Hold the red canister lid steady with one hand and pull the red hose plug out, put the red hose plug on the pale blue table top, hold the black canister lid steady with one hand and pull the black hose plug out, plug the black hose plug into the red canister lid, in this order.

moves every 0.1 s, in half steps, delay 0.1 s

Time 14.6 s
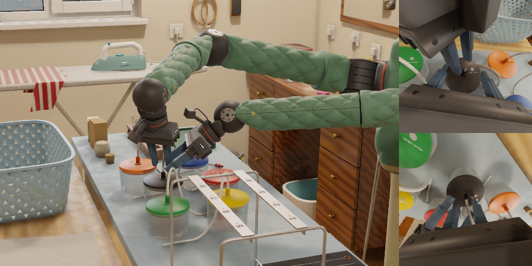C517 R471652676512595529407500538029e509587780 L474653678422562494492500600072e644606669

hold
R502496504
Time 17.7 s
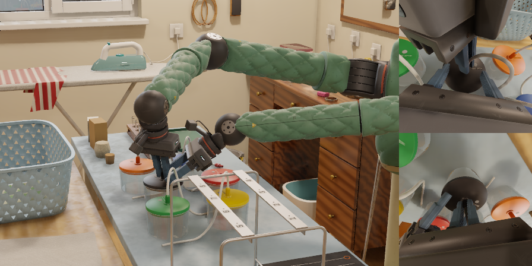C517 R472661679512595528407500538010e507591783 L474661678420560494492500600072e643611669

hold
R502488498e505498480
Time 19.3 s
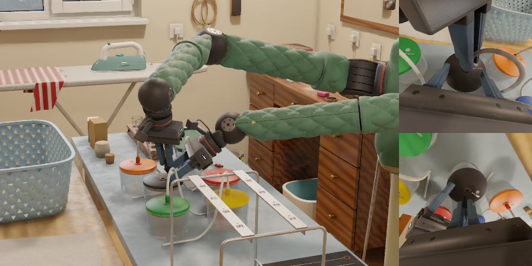C517 R476652679510595530406500533010e508586785 L475660678420559489487500599072e645606667

R603484525500482500500 L607476529498480508500e547482455
R603498523500482500500 L607490527498482508500e549504453
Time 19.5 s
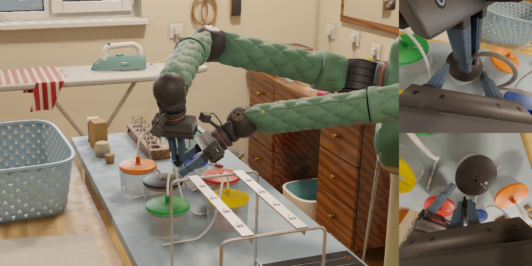C517 R485648682508595530404500526010e507584790 L484656681419556483480501598075e651598662

R598510520502482498500 L601498527498482508500e543512459
R586520518502482498500 L589506522498480508500e535520467
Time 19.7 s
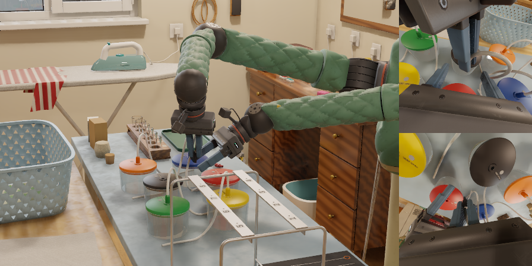C517 R496648685505595530402499519010e507584794 L496654684419553477473501596075e658597656

R574528518500482498500 L578514518498478508500e523528477
R548530511500486498500 L546516509498482508500e502532492
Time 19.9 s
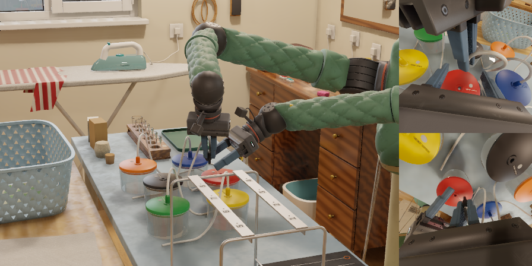C517 R505650686503595531401499513010e507584796 L506654687419550471466501594075e663598652

R524526507500490498500 L514518500498488506500
R510516502 L500512498500494502500
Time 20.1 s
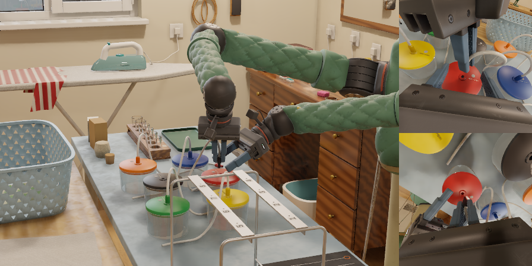C517 R511653688502595531400500507010e506585797 L511656688420548465460500592075e665600650

hold
L504498502
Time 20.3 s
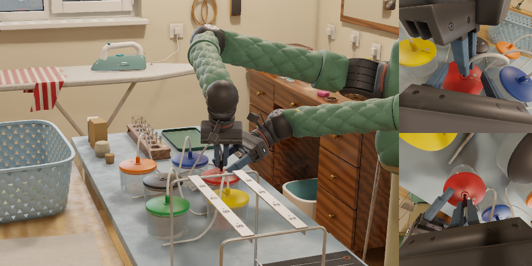C517 R511656688502595531400500505010e506586797 L511658687420547462457500591075e664602651

hold
hold
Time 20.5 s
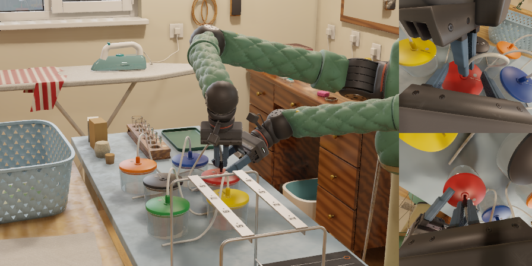C517 R511656688502595531400500505010e506586797 L511658687420547462457500590075e664602651

hold
R502498500 L502498500
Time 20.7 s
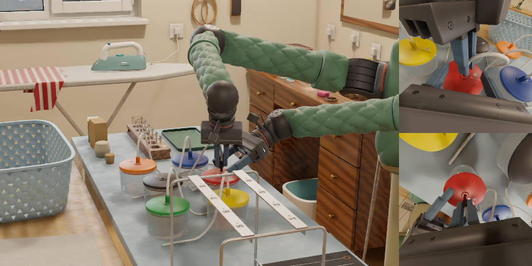C517 R512656688502595531400500505010e506586797 L511658687420547462457500590075e664602651

L502498500
L502498500
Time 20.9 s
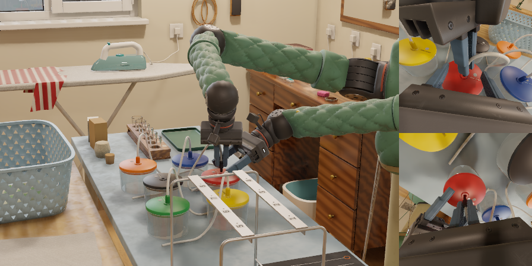C517 R511656688502595531400500505010e506586797 L511658687420547462457500591075e664602651

hold
hold
R502498502 L502506502
